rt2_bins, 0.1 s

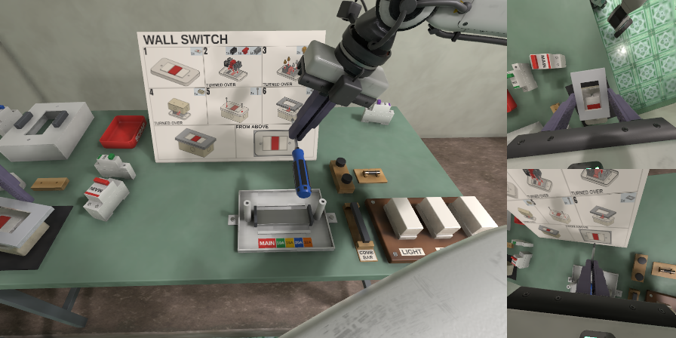R 447 -271 148, 30 23 -92, -38 -86 -34, 4. L 517 270 93, 0 0 -100, -81 59 0, 76. Base. Head -25 48. Camera 141 -33 457, 61 -28 -74, -42 -91 0

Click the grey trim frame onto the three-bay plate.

0 128 128 128 128 128 128 254 135 137 124 128 127 129 121 128 128 128 128 128
